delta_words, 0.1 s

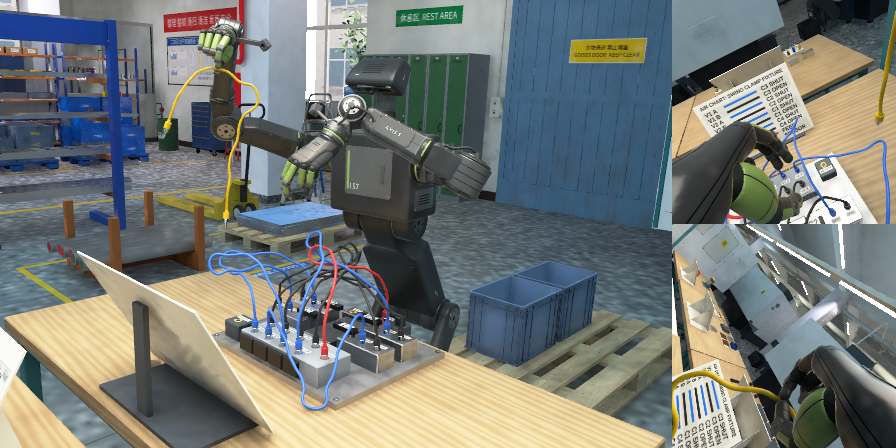R -282 -19 1482, -15 79 -59, 14 -57 -81, 0, tips 18 36 107, 19 51 108, 7 45 63, -10 43 56, -22 42 51. L -80 252 1399, -19 96 18, 71 0 71, 35, tips 15 -22 124, 24 -72 125, 6 -72 125, -10 -41 66, -21 -39 60. Base. Camera 612, 1 23 97, 100 -3 0

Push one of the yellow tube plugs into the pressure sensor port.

R left 10 down 11 cw 1 open 1t501507496i501493496m500500501r500500500l500500500 L left 35 down 17 away 8 ccw 6 close 1t500500500r500500500l500500500 B500500500
